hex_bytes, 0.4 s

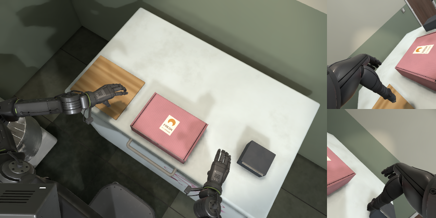R 204 984 168, 21 85 49, 34 -53 77, 81, tips 13 -9 104, 18 87 105, 4 87 105, -11 88 102, -24 86 87. L -195 984 436, 35 91 22, -78 42 -47, 81, tips 12 9 104, 18 -88 105, 3 -88 105, -11 -88 102, -24 -87 87. Base. Camera 1183, 0 93 37, 100 0 0

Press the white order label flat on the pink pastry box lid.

done
